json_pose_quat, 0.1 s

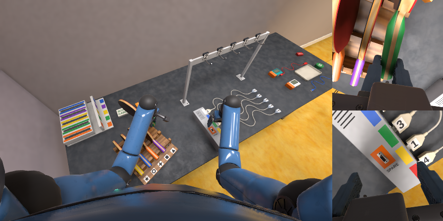R 501 -292 148, 0 0 -100, 0 -100 0, 94. L 479 93 196, 10 2 -99, 85 -52 7, 22. Base. Camera 100 2 927, 53 1 -85, 3 -100 0
{"right": {"position": [0.501, -0.292, 0.148], "rotation": [0.000, 1.000, 0.000, 0.000], "gripper": 0.094}, "left": {"position": [0.479, 0.093, 0.196], "rotation": [0.015, 0.871, 0.489, 0.048], "gripper": 0.022}, "base": [0.000, 0.000, 0.000]}

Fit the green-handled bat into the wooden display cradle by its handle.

{"right": {"position": [0.500, -0.292, 0.148]}, "left": {"position": [0.450, 0.049, 0.191], "rotation": [0.017, 0.892, 0.451, 0.038], "gripper": 0.000}}
